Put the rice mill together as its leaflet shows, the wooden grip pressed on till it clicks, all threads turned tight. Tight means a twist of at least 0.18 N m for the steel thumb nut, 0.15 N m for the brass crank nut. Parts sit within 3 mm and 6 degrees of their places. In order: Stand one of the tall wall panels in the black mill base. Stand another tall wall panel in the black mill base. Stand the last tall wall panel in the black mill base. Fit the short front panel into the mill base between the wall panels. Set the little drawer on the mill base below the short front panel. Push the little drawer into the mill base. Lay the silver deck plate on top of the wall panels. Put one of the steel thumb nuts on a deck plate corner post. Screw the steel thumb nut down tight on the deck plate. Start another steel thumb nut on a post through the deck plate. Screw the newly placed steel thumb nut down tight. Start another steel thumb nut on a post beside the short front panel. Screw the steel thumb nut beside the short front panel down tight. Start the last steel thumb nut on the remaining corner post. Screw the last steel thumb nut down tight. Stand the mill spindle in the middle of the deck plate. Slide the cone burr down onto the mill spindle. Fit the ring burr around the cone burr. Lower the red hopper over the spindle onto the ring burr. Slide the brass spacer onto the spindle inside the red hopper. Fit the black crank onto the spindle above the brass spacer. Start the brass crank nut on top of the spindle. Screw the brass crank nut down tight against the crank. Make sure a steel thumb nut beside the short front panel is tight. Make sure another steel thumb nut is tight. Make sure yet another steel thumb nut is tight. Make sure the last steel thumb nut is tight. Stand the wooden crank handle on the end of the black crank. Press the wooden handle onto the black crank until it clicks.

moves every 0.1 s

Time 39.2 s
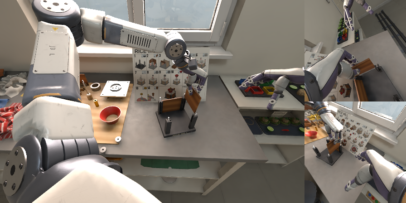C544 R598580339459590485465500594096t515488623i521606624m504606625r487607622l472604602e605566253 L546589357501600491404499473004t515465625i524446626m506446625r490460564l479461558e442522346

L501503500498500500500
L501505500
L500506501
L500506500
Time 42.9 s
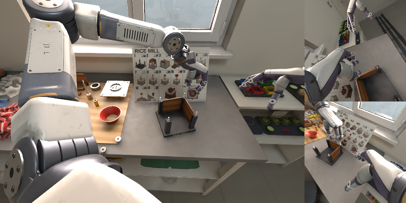C544 R598580339459590485465500594096t515488623i521606624m504606625r487607622l472604602e605566253 L546584356505599490403502474022t515472624i523434625m506435625r490460566l479461560e440519344

hold
L500500501
L498498505500498500500
L492494518502496501500
L481489536504493502500e486505498
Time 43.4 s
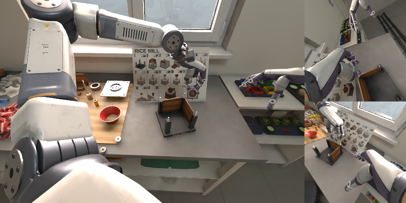C544 R597580339459590485465500594096t515488623i521606624m504606625r487607622l472604602e605566253 L544583361504600492404502471022t515472624i523434625m506435625r490460566l479461560e440519344

L466482556506489503500e478509496
L450476572507485503500e471512494
L432470584508481503500e466514491
L415465592509478503500e463518489
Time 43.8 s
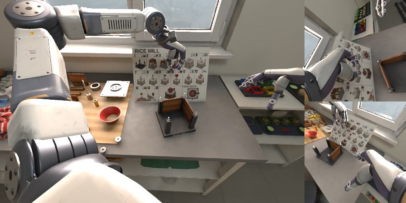C544 R597580339459590485465500594096t515488623i521606624m504606625r487607622l472604602e605566253 L524574389501600501412502452022t515472624i523434625m506435625r490460566l479461560e429523341

L396462596510474501500e460524487
L379463594511472499500e461528486
L361469588512470497500e461536485
L348482575511469497500
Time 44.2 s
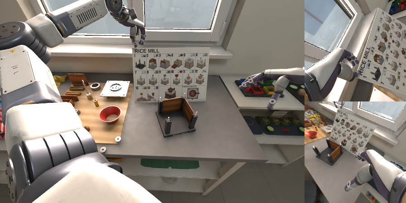C544 R598580339459590485465500594096t515488623i521606624m504606625r487607622l472604602e605566253 L477560424501599515436512425022t515472624i523434625m506435625r490460566l479461560e415534336

L339501558508467497500
L339523538503468498500
L349544518498471498500
L366561502494474498500
